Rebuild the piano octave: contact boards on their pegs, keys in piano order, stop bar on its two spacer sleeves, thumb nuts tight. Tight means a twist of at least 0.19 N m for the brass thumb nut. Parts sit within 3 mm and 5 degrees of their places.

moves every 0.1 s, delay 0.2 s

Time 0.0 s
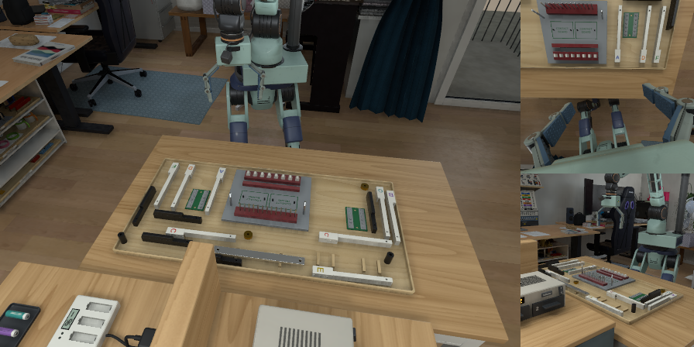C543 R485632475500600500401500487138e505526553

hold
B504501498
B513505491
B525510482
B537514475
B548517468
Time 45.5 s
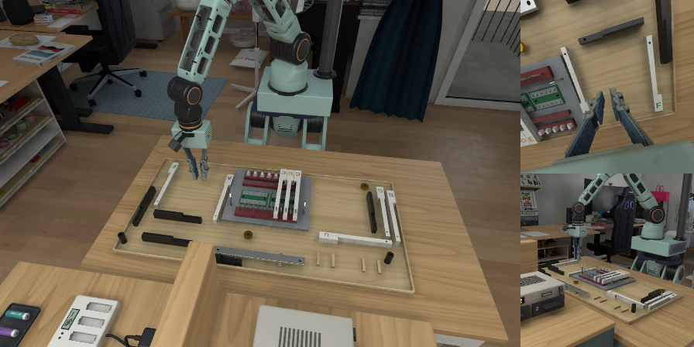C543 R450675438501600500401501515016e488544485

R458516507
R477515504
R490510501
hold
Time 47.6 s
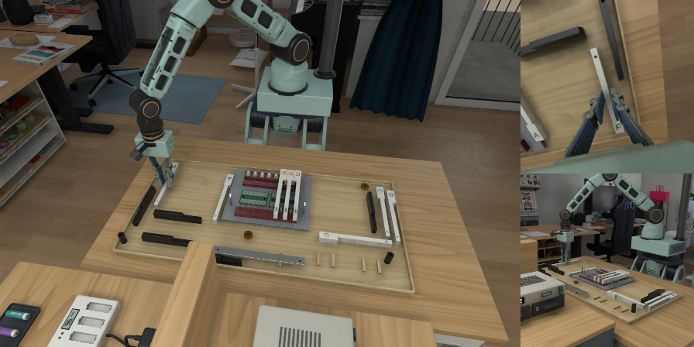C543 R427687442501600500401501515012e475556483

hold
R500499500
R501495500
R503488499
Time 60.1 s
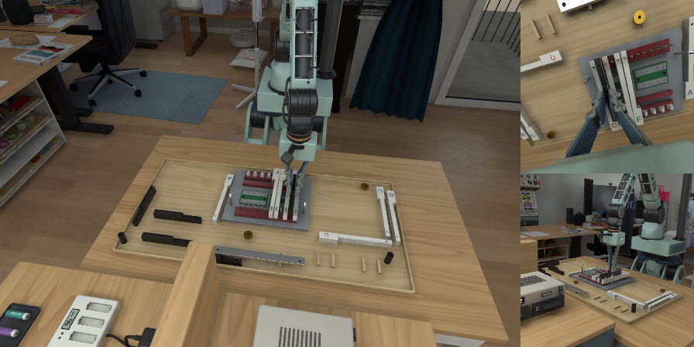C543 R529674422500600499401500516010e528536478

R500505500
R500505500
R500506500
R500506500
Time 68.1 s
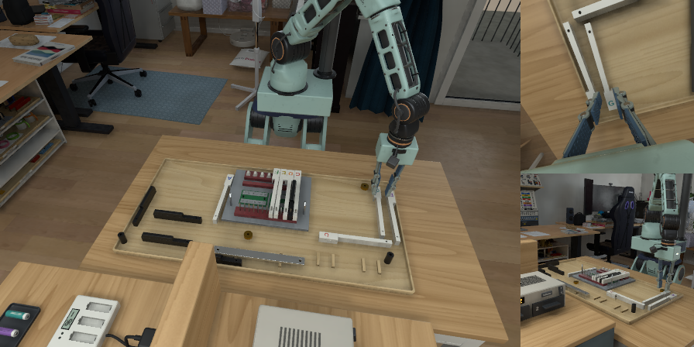C543 R597680423501600500402501518028e562547474

R499502494
hold
hold
hold
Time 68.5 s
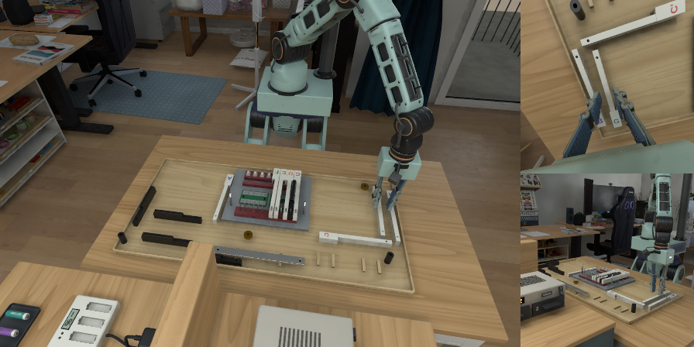C543 R595682413501600500402501518028e562552468

R500503501500500500496
R500507501
R500510501
R500511500
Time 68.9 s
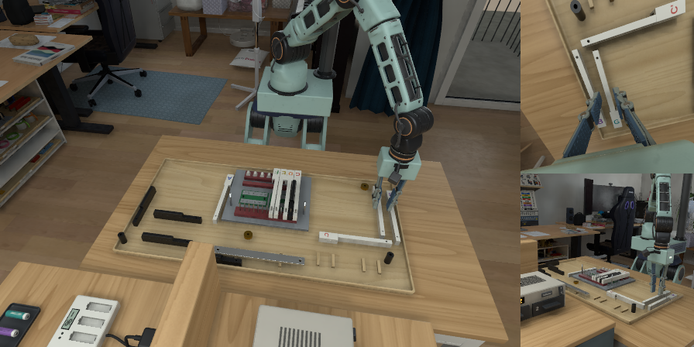C543 R595682413501600500402501518027e562552468

R500509500
R500506500
hold
hold
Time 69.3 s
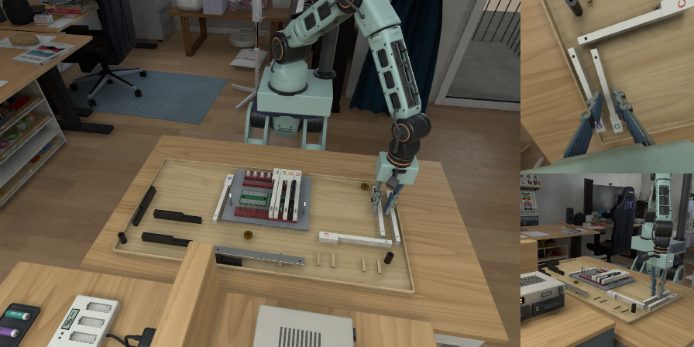C543 R595687413501600500402501518024e563554467

hold
R500500500500500500476
hold
hold
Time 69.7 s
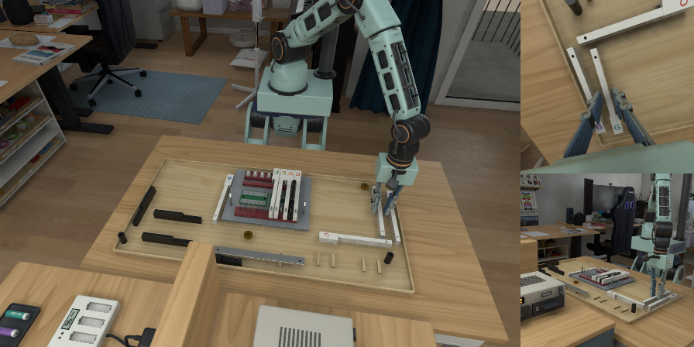C543 R595687414501600500402501518022e563554467

hold
hold
hold
R500497500
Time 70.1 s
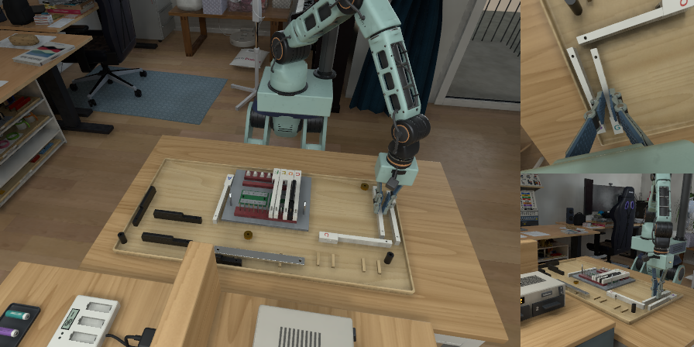C543 R595687414500600500402501518011e563554467

R499492500
R491481502
R478468504
R462462507
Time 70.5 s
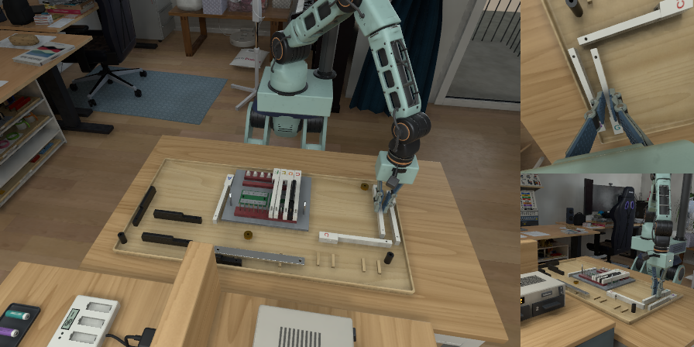C543 R595685414500600500402501518011e563553467

R447465511
R438475513501499500500
R435488513
R436497512
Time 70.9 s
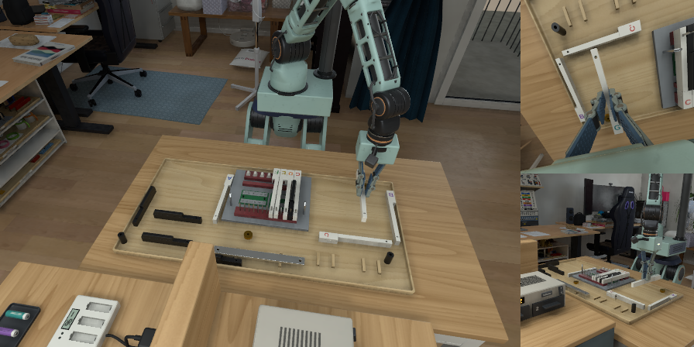C543 R576670417501600499402501517011e551541475

R434500513
R434500513
R434500513500499501500
R435501513
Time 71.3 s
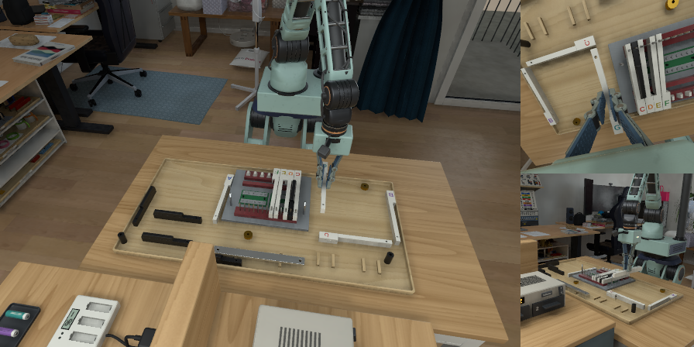C543 R544668423501600499401501517011e534533483

R435500513
R444502511
R456504509
R472507505
